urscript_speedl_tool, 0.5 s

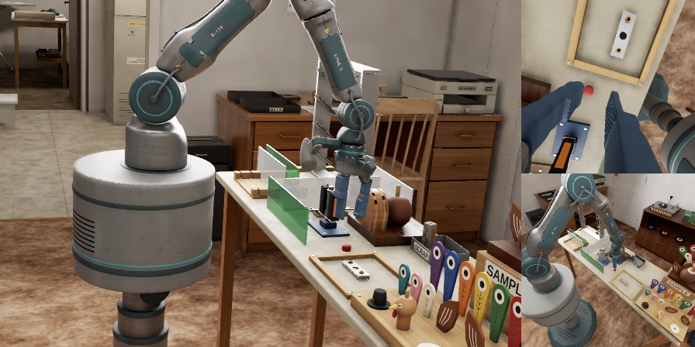R 238 551 1678, -4 99 -9, -95 -7 -31, 36. Base. Camera 658, 2 26 96, 100 -7 0

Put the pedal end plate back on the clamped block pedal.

speedl(in_tool([0.177, 0.035, 0.109, -0.06, -0.14, 0.00]), a=5)
rq_move(152)
set_base([0.000, 0.000, 0.000])
